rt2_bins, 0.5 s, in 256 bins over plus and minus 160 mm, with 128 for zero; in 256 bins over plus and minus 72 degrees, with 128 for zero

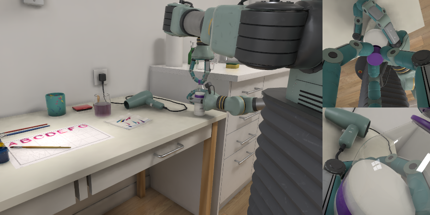R 682 260 71, 62 79 0, 79 -62 0, 0, tips 0 -6 141, 5 3 141, -4 3 140. L 634 216 158, 0 0 -100, 73 -69 0, 16, tips 0 15 144, 16 -3 144, -12 -11 144. Camera -363 404 309, 96 -1 -27, -1 -100 1

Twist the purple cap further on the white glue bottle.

0 128 128 128 128 128 128 173 128 128 128 128 128 128 128 128 128 127 127 128 128 128 139 208 128 128 128 128 128 128 128 129 127
